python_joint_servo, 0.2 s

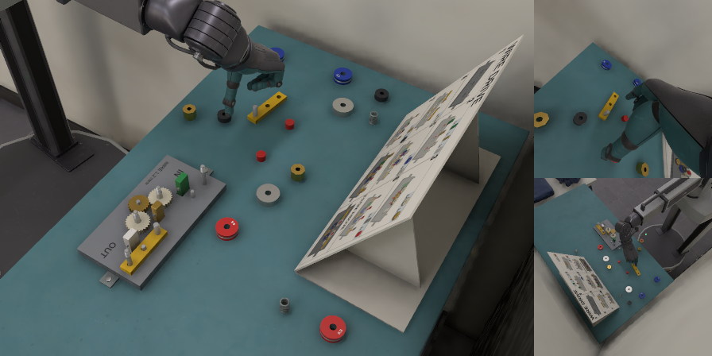R joints -10 85 133 34 -81 -85, 633 205 94, -1 -5 -100, -1 100 -5, 65, tips 15 -10 122, 15 103 119, 6 36 87, -9 32 78, -18 32 70. Torso joints 703. Base. Camera 1211 -422 890, -41 48 -77, 75 66 1
arm.servo_j([-0.170, 1.483, 0.133, 0.598, -1.417, -1.486])
arm.gripper.move(0.065)
arm.move_thumb(0.015, -0.010, 0.122)
arm.move_index(0.015, 0.103, 0.119)
arm.move_middle(0.006, 0.036, 0.087)
arm.move_ring(-0.009, 0.032, 0.078)
arm.move_little(-0.018, 0.032, 0.070)
torso.move(0.703)
base.move(0.000, 0.000, 0.000)

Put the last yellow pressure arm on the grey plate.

arm.servo_j([-0.241, 1.455, 0.131, 0.602, -1.336, -1.424])
arm.move_index(0.015, 0.103, 0.118)
arm.move_middle(0.006, 0.036, 0.086)
arm.move_little(-0.018, 0.033, 0.071)
